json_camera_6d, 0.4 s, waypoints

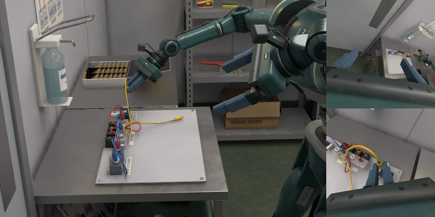R -124 -75 1858, -70 71 -4, -56 -51 65, 12. L 118 -41 972, -74 34 58, 21 -70 68, 110. Base. Camera 795, -3 -92 -39
{"right": {"position": [-0.124, -0.075, 1.858], "rotation": [-0.440, -0.482, -0.758, -0.561, -0.512, 0.651], "gripper": 0.012}, "left": {"position": [0.118, -0.041, 0.972], "rotation": [-0.643, -0.627, -0.441, 0.214, -0.699, 0.682], "gripper": 0.110}, "base": [0.000, 0.000, 0.000]}

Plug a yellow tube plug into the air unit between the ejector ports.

{"right": {"position": [-0.139, -0.041, 1.868], "rotation": [-0.534, -0.635, -0.558, -0.458, -0.338, 0.822], "gripper": 0.000}, "left": {"position": [0.118, -0.041, 0.972], "rotation": [-0.642, -0.627, -0.441, 0.214, -0.699, 0.682], "gripper": 0.110}, "base": [0.000, 0.000, 0.000]}
